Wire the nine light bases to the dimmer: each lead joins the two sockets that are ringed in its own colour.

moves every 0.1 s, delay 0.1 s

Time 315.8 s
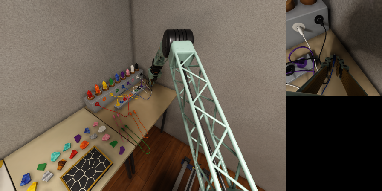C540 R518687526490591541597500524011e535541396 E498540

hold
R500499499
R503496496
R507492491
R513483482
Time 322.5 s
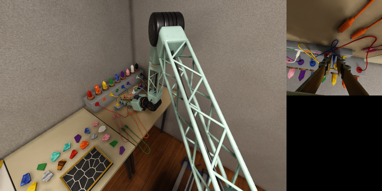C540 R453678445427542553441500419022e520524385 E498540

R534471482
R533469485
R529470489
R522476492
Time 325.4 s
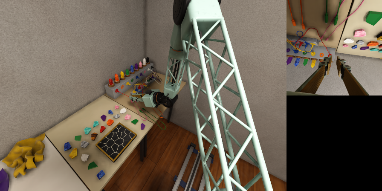C540 R476657434427542553441500419022e539504374 E498540

hold
R505501499499501500500
R511501497498503499500
R517502495495508496500
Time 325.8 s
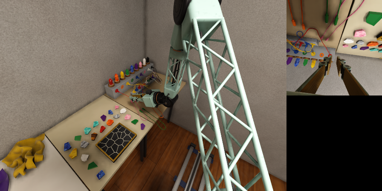C540 R477657434427543553441499419022e540504374 E498540

R518503494490514494500
R517505493488517493500
R516509494487518492500
R512514496487518491500
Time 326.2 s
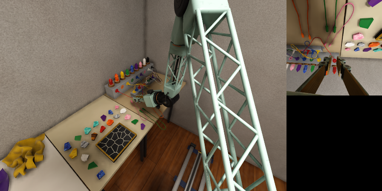C540 R484658432439553559428494431022e537496368 E498540

R506516497488517491500
R502517498491512493500
R500515499494508495500
R500510501
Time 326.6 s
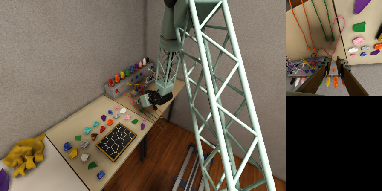C540 R488665430458568560414492449022e527491362 E498540

hold
hold
hold
R499501500
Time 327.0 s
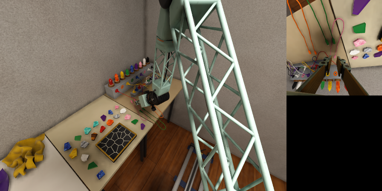C540 R488667430462570560412493453022e524491361 E498540

hold
hold
hold
R499502504
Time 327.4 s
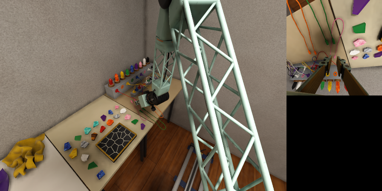C540 R487668430462571560412493453022e524491361 E498540

R498505510501499499500
R496510519502498497500
R494514527503497495500
R493520530502498496500
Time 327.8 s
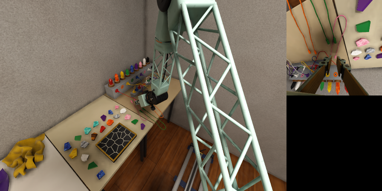C540 R487670435463570560413495451022e523494364 E498540

R493522529501499498500
R493523525
R493524520
R494521514
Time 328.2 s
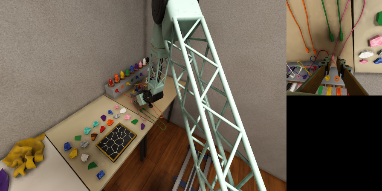C540 R483679447464571560414499449022e520504371 E498540

R496515509
R498508504
R499503502
R498501505
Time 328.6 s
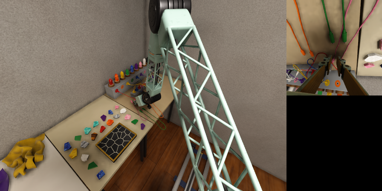C540 R481686452464571560414500449022e518511376 E498540

R496500510
R494501512
R494500512
R494500512
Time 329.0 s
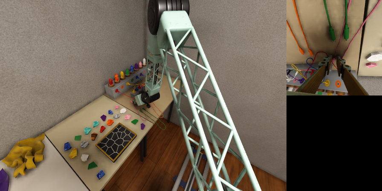C540 R480687455464571560414500449022e517512377 E498540

R494500511
R496500507
hold
R500500500501500500500
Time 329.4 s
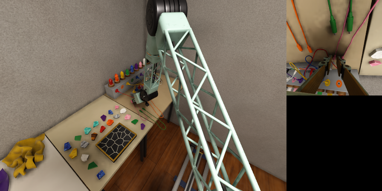C540 R477687460464571560414500449022e516513377 E498540

hold
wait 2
R500500500500500500478
hold
hold
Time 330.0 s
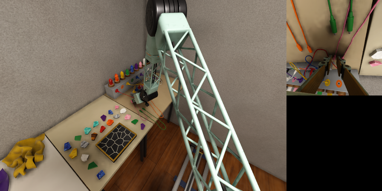C540 R477687460464571561414500449022e516513377 E498540

hold
hold
hold
R502499497
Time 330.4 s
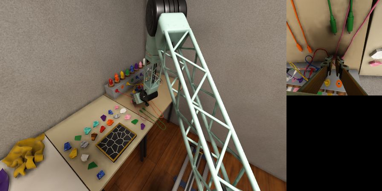C540 R477687460464571561414500449011e516513377 E498540

R505498491
R509494483
R512488477
R512478476501497498500
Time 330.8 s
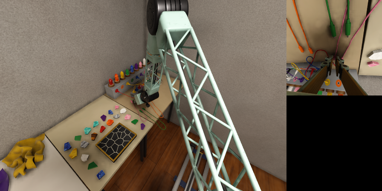C540 R480685456464570561414500449011e517511376 E498540

R509468482503492496500
R505463491506485491500
R503464497510476486500
R502468502513471483500
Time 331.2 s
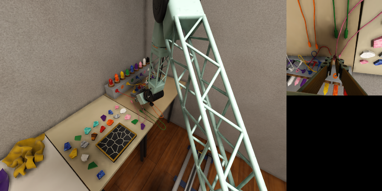C540 R484673448462569561421510440011e522500369 E498540

R503471508515470483500
R503477516516470483500
R505484524517471482500
R506490528518472483500
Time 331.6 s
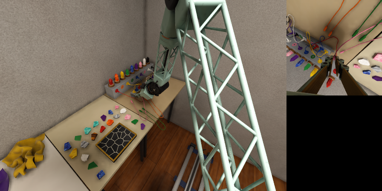C540 R485660451454568558460543419011e530492363 E498540

R506494529518473483500
R506497529519473483500
R505500529519474483500
R505500529520474483500
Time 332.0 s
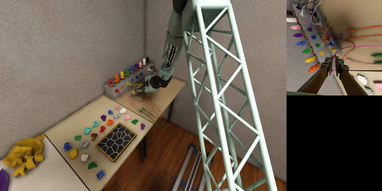C540 R487657464448566554510568427011e537495367 E498540

R505500529520474483500
R506500528520474483500
R505499528520475483500
R504499528521475483500
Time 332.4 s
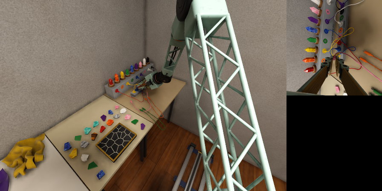C540 R489658475444565551549576458011e541502373 E498540

R505499528521475483500
R505499528521475483500
R504499527521475482500
R504499527521476482500
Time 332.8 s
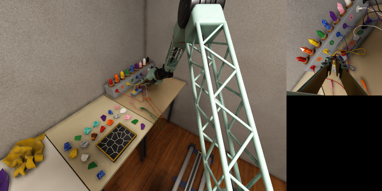C540 R492657489440565547577562513011e545508378 E498540

R504499528520476482500
R504499528520476482500
R504500528519476482500
R504500527517480485500
